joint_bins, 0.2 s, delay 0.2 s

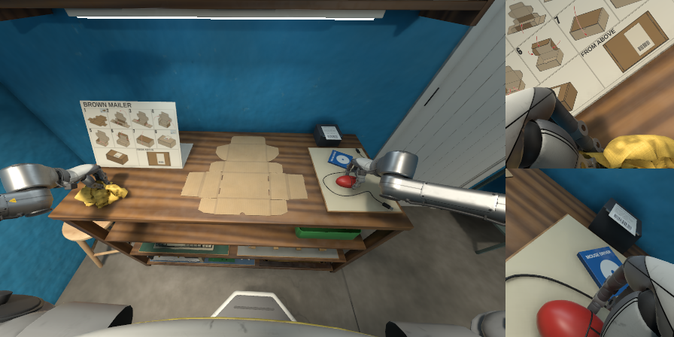R joints 42 80 -71 114 33 -44 71, 608 -395 860, 0 0 -100, 100 2 0, 35, tips 13 15 134, 16 84 135, 7 48 68, -11 47 60. L joints 20 99 -64 100 34 -7 65, 522 635 865, 7 0 -100, -100 -2 -7, 0, tips 18 -45 134, 27 -57 136, 6 -55 136, -11 -55 131. Torso joints 730. Base. Head 3 47. Camera 134 6 1428, 67 3 -74, 5 -100 0

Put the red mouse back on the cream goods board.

128 128 128 128 128 128 128 110 127 123 128 128 134 128 128 127 132 128 126 132 128 128 128 128 128 128 128 147 128 130 128 127 126 128 128 128 127 128 128 128 128 128 128 128 128 128
